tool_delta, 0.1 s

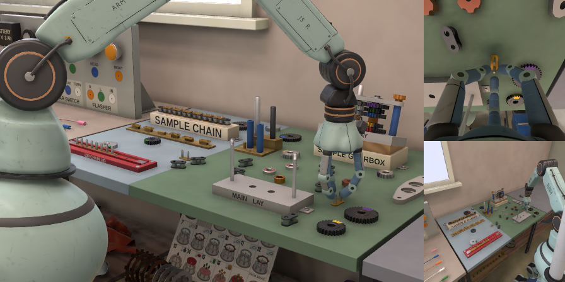R 250 447 1178, 0 100 0, 29 0 -96, 16, tips 0 -16 147, 14 8 147, -14 8 147. Base. Camera 480, 0 28 96, 100 1 0

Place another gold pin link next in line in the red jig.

R500499508500500500499i500500499m500500499 B500500500
